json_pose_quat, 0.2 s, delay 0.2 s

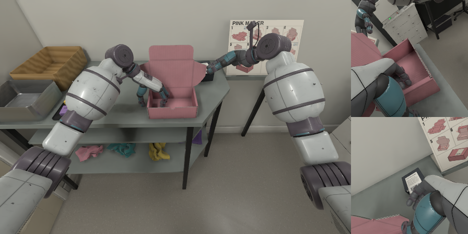R 888 -162 163, 1 85 -53, 90 -24 -36, 40, tips 21 27 153, 30 88 154, 6 88 154. L 808 108 26, 3 6 -100, -10 99 6, 68, tips 21 -13 153, 30 -101 154, 6 -103 154. Base. Head 0 46. Camera 228 0 527, 70 0 -72, 0 -100 0
{"right": {"position": [0.888, -0.162, 0.163], "rotation": [0.409, -0.741, -0.463, -0.263], "gripper": 0.040, "thumb": [0.021, 0.027, 0.153], "index": [0.030, 0.088, 0.154], "middle": [0.006, 0.088, 0.154]}, "left": {"position": [0.808, 0.108, 0.026], "rotation": [0.016, -0.051, 0.998, 0.028], "gripper": 0.068, "thumb": [0.021, -0.013, 0.153], "index": [0.030, -0.101, 0.154], "middle": [0.006, -0.103, 0.154]}, "base": [0.000, 0.000, 0.000], "head": [-0.001, 0.799]}

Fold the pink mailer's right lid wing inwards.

{"right": {"position": [0.842, -0.138, 0.155], "rotation": [0.378, -0.738, -0.464, -0.313], "index": [0.030, 0.087, 0.154], "middle": [0.006, 0.087, 0.154]}, "left": {"position": [0.808, 0.109, 0.014], "rotation": [0.016, -0.051, 0.998, 0.045], "gripper": 0.072, "index": [0.030, -0.109, 0.155]}, "head": [0.001, 0.797]}
